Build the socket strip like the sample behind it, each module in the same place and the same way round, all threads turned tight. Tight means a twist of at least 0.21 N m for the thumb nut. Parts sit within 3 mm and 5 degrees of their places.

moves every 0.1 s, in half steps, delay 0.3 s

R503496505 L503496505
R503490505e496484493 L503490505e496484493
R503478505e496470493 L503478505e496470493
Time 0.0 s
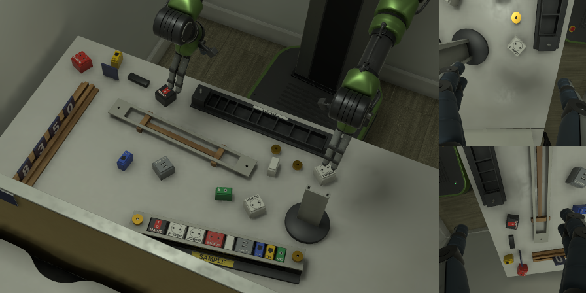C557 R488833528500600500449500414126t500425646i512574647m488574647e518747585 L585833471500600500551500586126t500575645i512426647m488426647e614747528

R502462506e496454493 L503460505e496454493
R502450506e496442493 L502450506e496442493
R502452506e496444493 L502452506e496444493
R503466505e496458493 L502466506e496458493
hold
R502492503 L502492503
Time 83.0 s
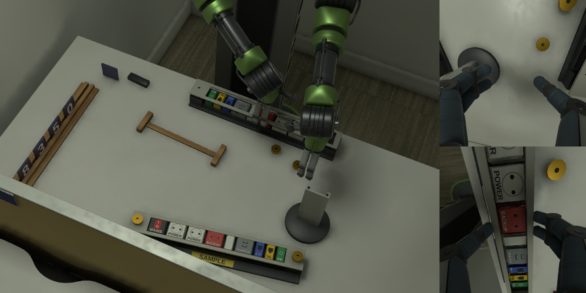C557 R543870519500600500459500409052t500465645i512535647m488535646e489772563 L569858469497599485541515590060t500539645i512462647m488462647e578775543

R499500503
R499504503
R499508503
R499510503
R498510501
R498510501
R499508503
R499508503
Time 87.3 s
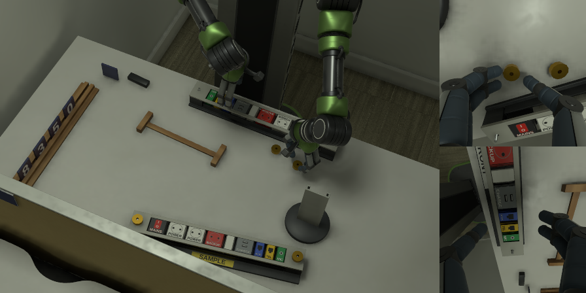C557 R518858527500600500459500409073t500454645i512544647m488544646e473776584 L564878484500600501436499577031t500524645i512476646m488477646e579775542

hold
hold
Lt500496500i500505500m500504500
Lt500495500
Lt500495500i500506500m500505500
Lt500495500i500506500m500505500
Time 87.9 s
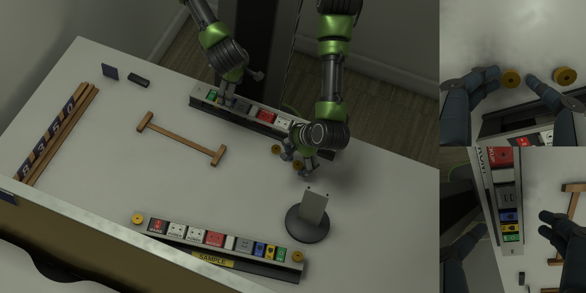C557 R518858527500600500459500409073t500454645i512544647m488544646e473776584 L564881484500600500436500577036t500527646i512474647m488474646e579775540

Lt500495500i500506500m500505500
Lt500495500i500506500m500505500
Lt500500499i500501500m500505500
Lt500496498i500504498m500502499
Lt500490496i500508497m500506498
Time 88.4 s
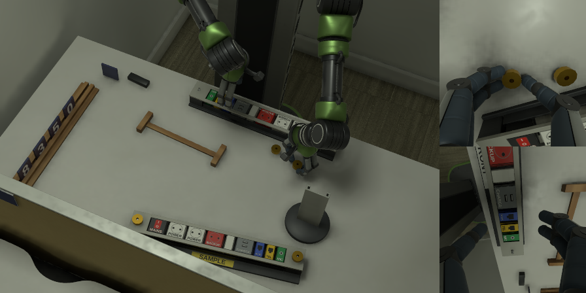C557 R518858527500600500459500409073t500454645i512544647m488544646e473776584 L564881484500600500436500577022t500520646i512482647m488481647e579775540

L500500500t500485495i500510496m500508497
L500496500m500509497
L500478500t500488496i500510497
L501454502500498500500i500511496m500510496
L507424508500490500500t500488496
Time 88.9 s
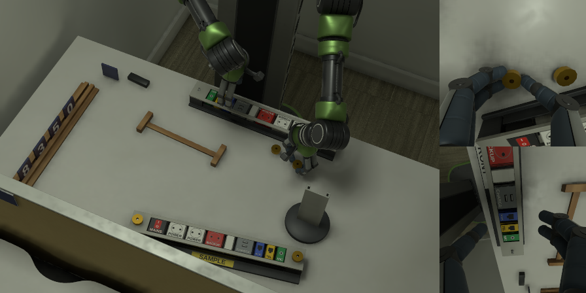C557 R518858527500600500459500409073t500454645i512544647m488544646e473776584 L564881484500600500436500577019t500518645i512483647m488482647e579775540

L518404515500474500500m500511496
L543412535504444500500t500487495i500512496
L566432552509412501500
L582460566515388501500
L590480569520376501500
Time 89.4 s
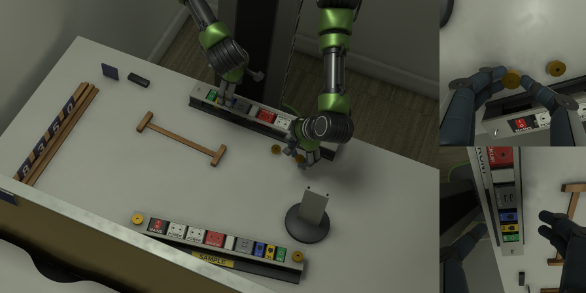C557 R518858527500600500459500409073t500454645i512544647m488544646e473776584 L566870485500600501431499572018t500518645i512483646m488482646e579776551

L587494568522376501500
L581502564517384500500
L559506550504412494500
L539508535492444490500
L518506519489472489500
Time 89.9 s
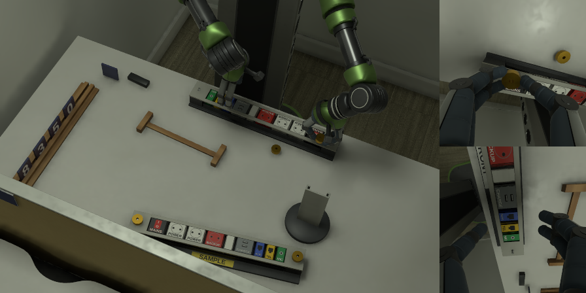C557 R518858527500600500459500409073t500454645i512544647m488544646e473776584 L582863497495599510400494506018t500518645i512484646m488482646e573774565

L508502510
hold
hold
hold
hold
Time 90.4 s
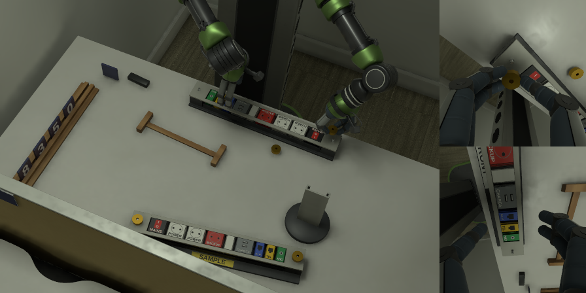C557 R518858527500600500459500409073t500454645i512544647m488544646e473776584 L588865502496600506404498473018t500518645i512484646m488482646e567772570

hold
hold
R511502489500516500500t500509500i500492500m500491500
R525504476500538500500t500512500i500488500m500488500
R545510455498570501500t500512500i500488500m500488500
R563514440500596500500i500493500m500494500
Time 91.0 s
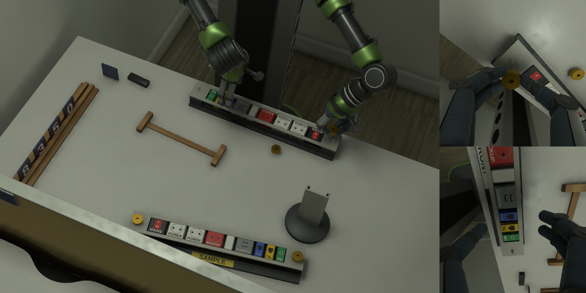C557 R518858527500600500459500409072t500454645i512544647m488544646e473776584 L588865502497600506404498473018t500518645i512484646m488482646e567772570

R578518428500616500500t500505499i500497499m500497499
R586518421499628498500t500503500i500497500m500497500
R589518418499636498500t500503500i500497500
R590518415499638498500t500508498i500493499m500494499
R589520418497634499500t500501500i500499500m500499500
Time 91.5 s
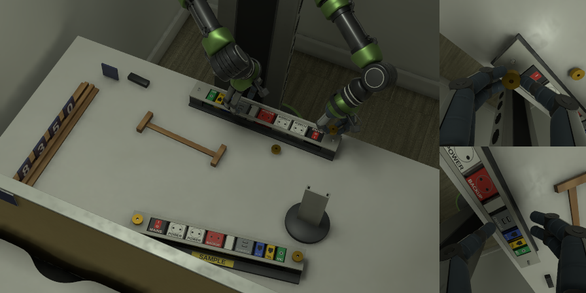C557 R529860517499600500418499443046t500468645i512532646m488532646e477775578 L588865502497600506404498473018t500518645i512484646m488482646e567772570

R582522422497626499500t500507499i500495499m500495499
R571524437497600497500t500498502i500500501m500500501
R553526454496574495500t500498501
R531520474497544497500 Lm500512496
R515512488i500501500
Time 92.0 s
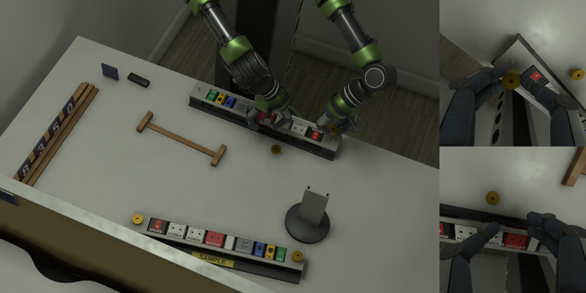C557 R545865501498600501404498528035t500474644i512527646m488527646e484774569 L588865502497600506404498473018t500518645i512484646m488482646e567772570

R504504499497508499500
R501500502
hold
hold
R500518500t500502500i500498500m500498500
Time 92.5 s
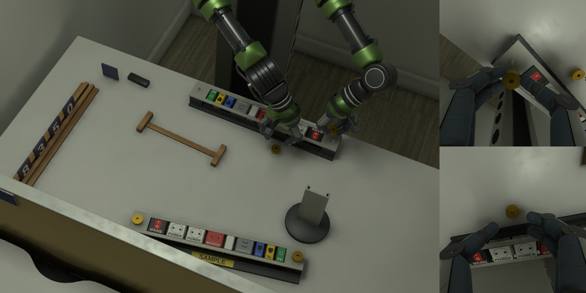C557 R551868496500600500414500551040t500471646i512528647m488528647e488773566 L588865502497600506404498473018t500518645i512484646m488482646e567772570

R500538500t500507498i500495499m500495499
R500554500t500503499i500498499m500498499
R500558500t500499500i500499500m500499500
R500556500t500497501
R498548501t500498501
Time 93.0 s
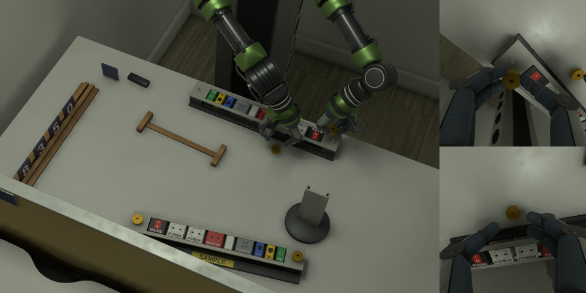C557 R551871496500600500414500551033t500475645i512525646m488526646e490772564 L588865502497600506404498473018t500518645i512484646m488482646e567772570

R498532501
hold
hold
hold
hold
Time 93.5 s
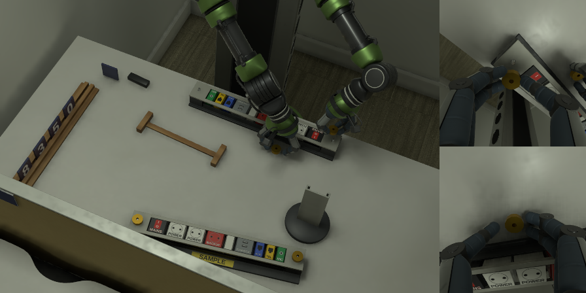C557 R551881496500600500414500551036t500473645i512526647m488526646e495769557 L588865502497600506404498473018t500518645i512484646m488482646e567772570

hold
Rt500505500i500495500m500495500
hold
Rt500505500i500495500
Rt500505500i500495500m500495500
Rt500505500i500495500m500495500
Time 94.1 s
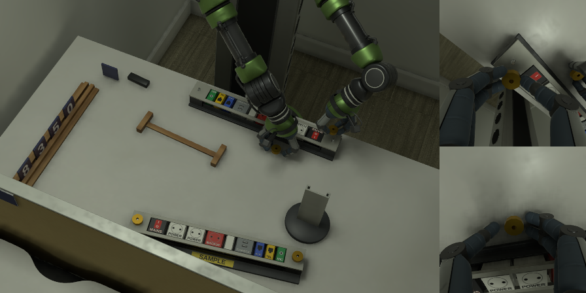C557 R551881496500600500414500551031t500475646i512524647m488524646e495769557 L588865502497600506404498473018t500518645i512484646m488482646e567772570

Rt500505500i500495500
Rt500501500i500499500m500499500
Rt500506498i500496499m500496499 Lt500488496m500512495
Rt500512495i500492497m500492497
Rt500515493i500488495m500488495
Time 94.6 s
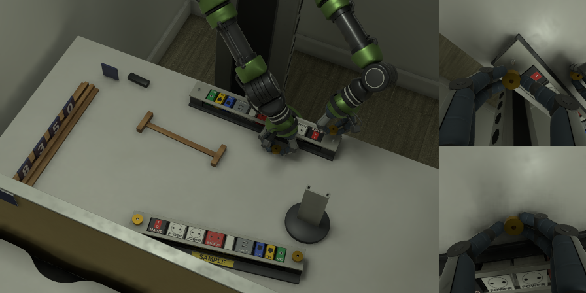C557 R551881496500600500414500551021t500480646i512518647m488519647e495769557 L588865502497600506404498473018t500518645i512484646m488482646e567772570

R499486503t500514494
R501462502i500488496m500488496
R494434507500486500500
R484408514500460500500i500488496
R471406526500426500500
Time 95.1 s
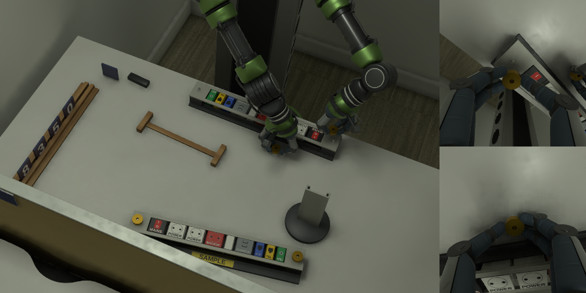C557 R551880496500600500414500551018t500483644i512517646m488518646e494770558 L588865502497600506404498473018t500519645i512484646m488483646e567772570

R459424534500394500500
R453452541500370500500
R452474543499358498500
R452488543501352497500
R452494543501350497500
